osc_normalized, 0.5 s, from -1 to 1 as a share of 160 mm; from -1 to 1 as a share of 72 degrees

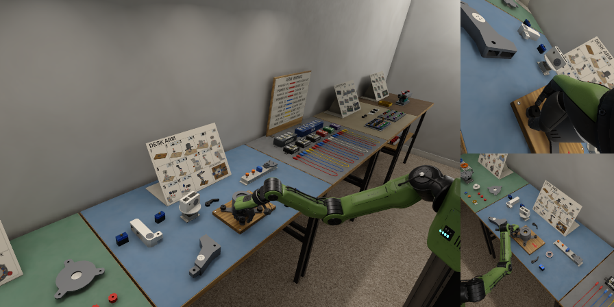R 624 -441 43, -11 -18 -98, 86 -50 0, 18, tips 15 24 124, 15 69 126, 6 45 71, -10 41 63. Base. Camera 962 414 826, -26 -85 -46, -96 26 6

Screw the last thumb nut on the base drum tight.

[0.000, 0.000, 0.000, 0.000, 0.000, 0.000, 1.00, 0.000, 0.074, -0.011, 0.006, -0.089, -0.016, 0.000, -0.007, -0.002, 0.000, -0.003, -0.006, 0.000, 0.000, 0.000]
